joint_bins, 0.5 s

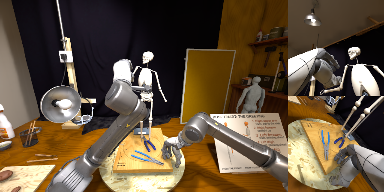R joints 59 52 -41 101 -112 78 -158, 614 -136 86, -8 -3 -100, 85 51 -9, 53, tips 13 18 134, 26 90 136, 7 85 135, -11 84 131. L joints 66 14 -26 107 -33 -73 63, 702 64 507, 97 -11 -20, -23 -29 -93, 26, tips 15 -29 134, 25 -72 136, 6 -71 135, -11 -72 131. Torso joints 555. Base. Head 0 15. Camera 145 1 543, 97 0 -26, 0 -100 0

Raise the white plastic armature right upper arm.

128 128 128 128 128 128 128 91 128 128 128 127 123 127 128 127 128 128 128 128 129 127 127 114 123 137 135 65 128 128 128 128 128 128 128 128 128 128 128 128 128 128 128 128 128 128
